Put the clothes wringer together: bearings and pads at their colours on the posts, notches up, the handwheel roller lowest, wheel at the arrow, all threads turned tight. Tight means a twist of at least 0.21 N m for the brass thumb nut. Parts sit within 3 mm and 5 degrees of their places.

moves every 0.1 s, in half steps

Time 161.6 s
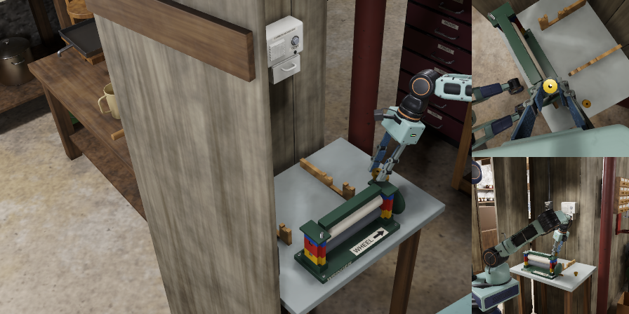C541 R581790563463592487464499593031e677716520

R504500493498586499500
R504500493498586499500
R502500492497584498500
R502500492497584498500
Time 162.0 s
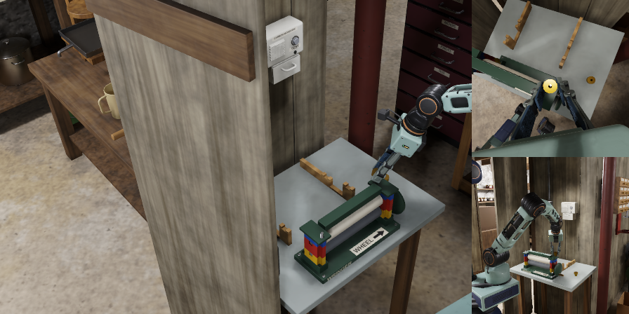C541 R581790562462592512528499596031e673697503

R501500489498584499500
R501502489498584499500
R499504490496586500500
R499504490496586500500e391466441
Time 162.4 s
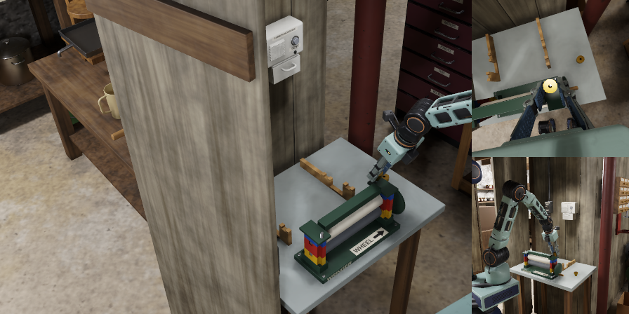C541 R581790561479592534585500553031e649681484

R499502490498586499500e417484468
R498502492497586501500
R497502494497584501500
R494500499499584502500
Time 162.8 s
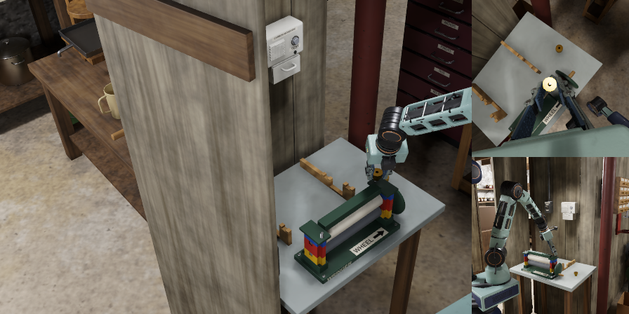C541 R580790560503592539600500491029e635679483

R495500502500584500500
R496500503500584500500
R496500503500584500500e462532564
R498500503500584500500
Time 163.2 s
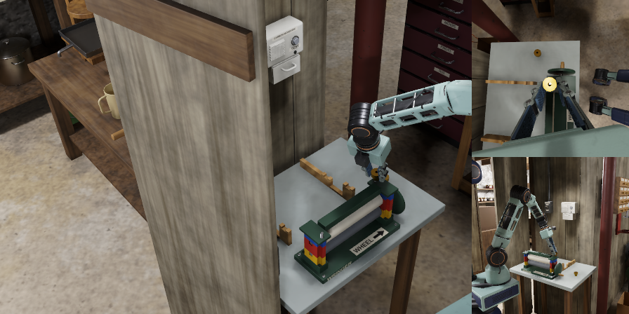C541 R578790561526592529574500433029e627685495

R500500504500584500500
R500500504500586500500
R502502505500586500500e466540549
R504502505500586500500
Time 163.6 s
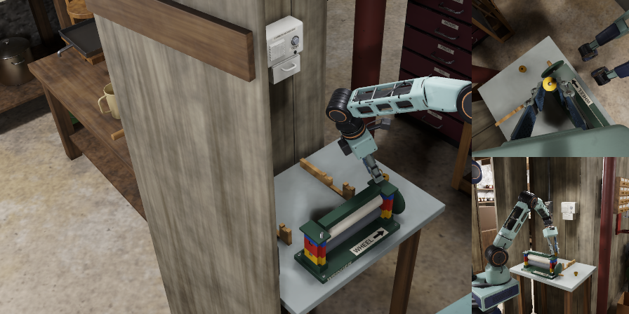C541 R578790562537592510526500404029e618693507

R503500504500584500500
R503500502503584499500e485534535
R503502502503578499514
R503502502500550500500
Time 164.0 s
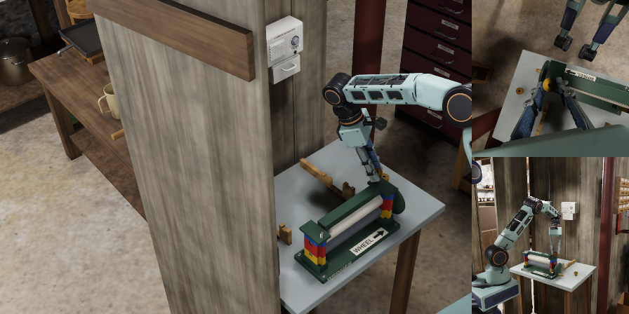C541 R578790563536592484461499408035e614701515

R500502500502518501500
hold
hold
hold
